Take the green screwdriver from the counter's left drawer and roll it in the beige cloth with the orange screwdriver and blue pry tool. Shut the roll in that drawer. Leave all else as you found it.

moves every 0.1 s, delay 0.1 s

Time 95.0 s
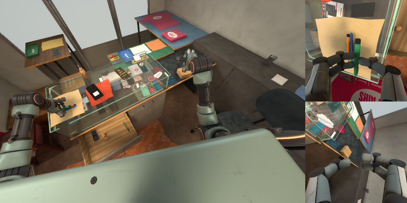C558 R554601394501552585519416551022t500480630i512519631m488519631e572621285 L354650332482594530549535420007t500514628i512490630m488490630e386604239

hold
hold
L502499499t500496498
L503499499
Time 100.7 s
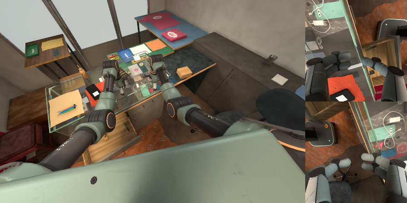C558 R503653382492600498481500598022t500480630i512519631m488519631e533600307 L448653372507600502519500402022t500520629i512481631m488481631e448600291

L500498498
B500503502
B499511507
B498523514
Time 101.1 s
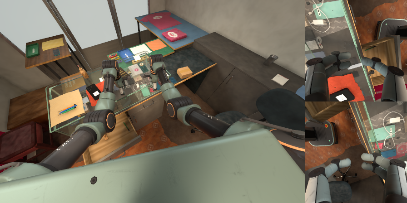C558 R503653382492600498481500598022t500480630i512519631m488519631e532600307 L448653371507600501519500402022t500520629i512481631m488481631e448600291

B497534522
R493497496 B497545529
B496553534
B495560539
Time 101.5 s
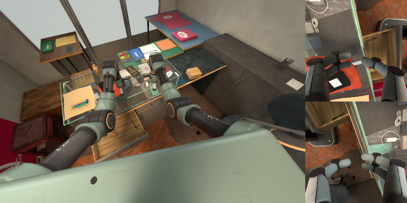C558 R502653382492600498481500598022t500480630i512519631m488519631e535600307 L447653371507600501519500402022t500520629i512481631m488481631e450600292

B494564542
B493566543
B493566543
B493565543
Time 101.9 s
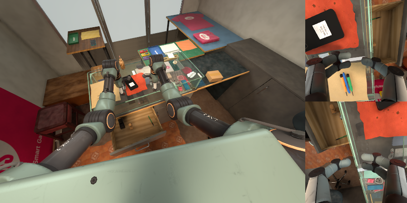C558 R503653382492600498481500598022t500480630i512519631m488519631e538600307 L448653371507600501519500402022t500520629i512481631m488481631e453600292

B494561540
B495554535
B496547531
B497536524
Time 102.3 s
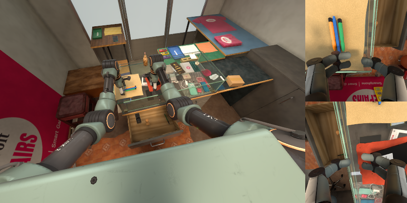C558 R504653382493600499481500598022t500480630i512519631m488519631e538600307 L449653372508600502519500402022t500520629i512481631m488481631e453600292

B498525517
B499514509
hold
hold
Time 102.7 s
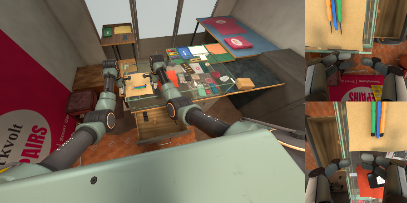C558 R504653383493600499481500598022t500480630i512519631m488519631e535600308 L449653372508600502519500402022t500520629i512481631m488481631e451600291

hold
hold
hold
hold
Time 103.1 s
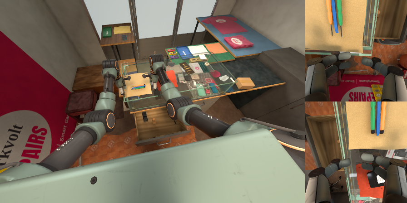C558 R503653382492600498481500598022t500480630i512519631m488519631e532600307 L448653372507600501519500402022t500520629i512481631m488481631e448600291

R494505498501500500500 L504506499501500500500
R491513498502500500500 L510513502502500500500
R488519498502500500500 L514518503502500500500
R487521498503500501500 L513520504502500500500
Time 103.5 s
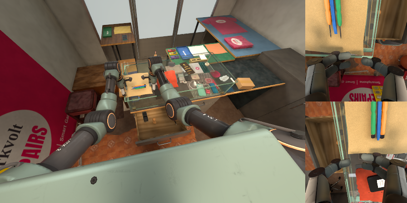C558 R501655382492600500481499598022t500480630i512519631m488519631e532600307 L450656372507600503519501402022t500520629i512481631m488481631e450600291

R489519499 L510520502502500500500
R493517498 L505517500
R497512499501499500500 L502513499
R500508498 L501508499501499500500
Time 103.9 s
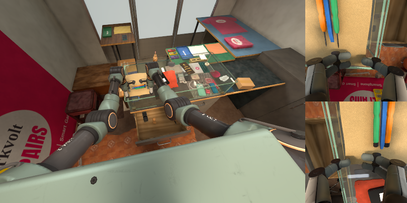C558 R496665382492600502481496598022t500480630i512519631m488519631e530599306 L454665374507600505519503402022t500520629i512481631m488481631e451600291

R501503498
R501501498
L500498498
hold
